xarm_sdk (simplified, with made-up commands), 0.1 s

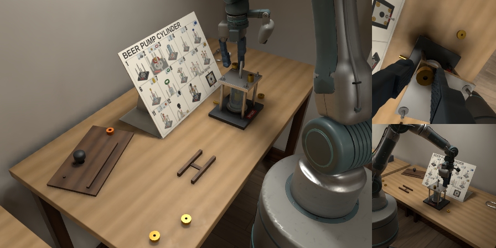R 459 -251 163, -14 -3 -99, -94 -31 14, 31. Base. Camera -65 611 695, 52 -58 -62, -75 -66 0
arm.set_servo_cartesian([459.3, -250.9, 162.7, 172.0, 1.0, -71.7])
arm.set_gripper_position(297)
base.move(0.0, 0.0, 0.0)

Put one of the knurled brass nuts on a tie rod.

arm.set_servo_cartesian([459.8, -251.2, 166.2, 172.0, 1.0, -71.7])
arm.set_gripper_position(372)
